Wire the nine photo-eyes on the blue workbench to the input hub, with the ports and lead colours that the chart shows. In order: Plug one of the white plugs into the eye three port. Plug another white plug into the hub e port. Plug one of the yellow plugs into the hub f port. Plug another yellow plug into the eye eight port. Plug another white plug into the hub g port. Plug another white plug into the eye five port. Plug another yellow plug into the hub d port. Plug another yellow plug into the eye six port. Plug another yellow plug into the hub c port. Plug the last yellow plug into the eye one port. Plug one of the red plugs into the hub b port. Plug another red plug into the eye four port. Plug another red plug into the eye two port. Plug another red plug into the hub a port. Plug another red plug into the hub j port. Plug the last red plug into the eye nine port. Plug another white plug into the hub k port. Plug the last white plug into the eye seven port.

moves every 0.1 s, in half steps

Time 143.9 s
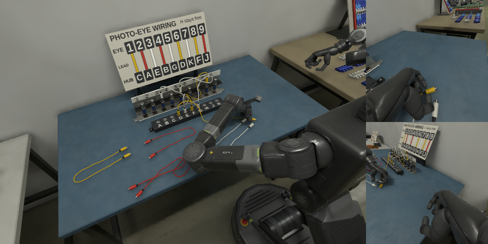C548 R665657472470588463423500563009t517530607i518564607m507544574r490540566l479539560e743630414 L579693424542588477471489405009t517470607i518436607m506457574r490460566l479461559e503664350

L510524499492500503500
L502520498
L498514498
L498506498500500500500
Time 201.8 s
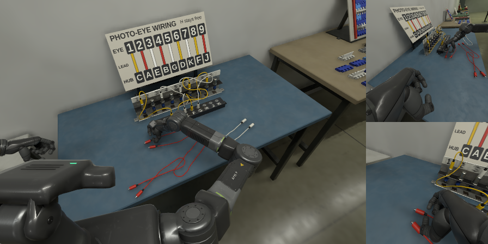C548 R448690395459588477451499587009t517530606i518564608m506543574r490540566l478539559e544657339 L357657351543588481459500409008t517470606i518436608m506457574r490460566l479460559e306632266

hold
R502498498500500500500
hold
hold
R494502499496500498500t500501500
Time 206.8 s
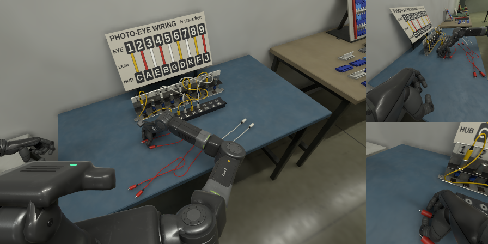C548 R438697395465588468454514588011t518528607i518564608m507544565r490542558l478540551e532660346 L357657351543588481459500409008t517470606i518436608m506457574r490460566l479460559e306632266

Rm500499507r500499503l501499508
Rm500500506r500497504l501499507
R498502504500496502500r500498503l500500506
R500504504504498504500r500499503l500501506e506498497
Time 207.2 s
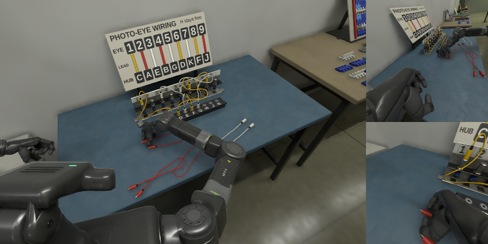C548 R438697395464588469455513588011t518528607i517565608m507543573r490539563l479538559e532660346 L357657351543588481459500409008t517470606i518436608m506457574r490460566l479460559e306632266

R502504500509502507500r500500502l500501505
R506504497513504508500
R509502495513504508500r500501501l501501503
R509500493509504505500r500501501l500500499
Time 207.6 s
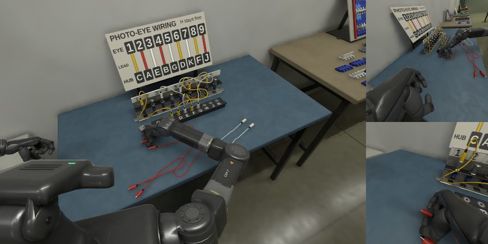C548 R438698395459589478458503591011t518528607i518565608m507543574r490539565l479539564e536661343 L357657351543588481459500409008t517470606i518436608m506457574r490460566l479460559e306632266

R507500495506502505500
Rm500500501l500500498
Ri500500499l500500498
R502498498500500500500
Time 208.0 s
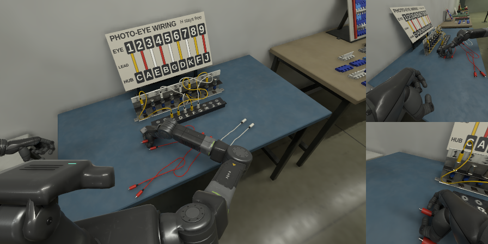C548 R439698395457588481459500591011t518528607i517565608m507543574r490540566l479539562e538662342 L357657351543588481459500409008t517470606i518436608m506457574r490460566l479460559e306632266

Rt499500500l500500498
hold
Rm499501500l501500498
Rt500505500i500496501
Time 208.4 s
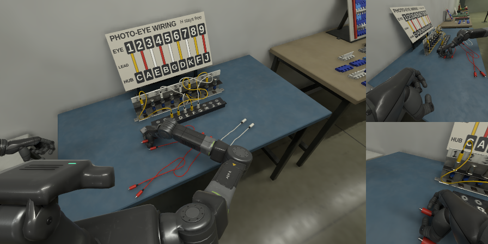C548 R439698395457588481459500591011t517529607i518565607m506543574r490540566l479539560e538662342 L357657351543588481459500409008t517470606i518436608m506457574r490460566l479460559e306632266

hold
Ri500495501
Rt500502500i501494500
hold
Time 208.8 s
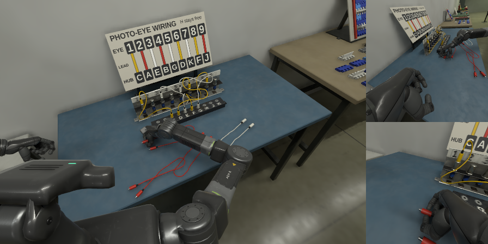C548 R439698395457588481459500591004t518533607i518561609m506544574r490540566l479539559e538662341 L357657351543588481459500409008t517470606i518436608m506457574r490460566l479460559e306632266

hold
Rt501505497i501493496m501500499r500500499l500500499
Rt502513492i503487491m501500497r500500497l500500497
Rt502516490i503485489
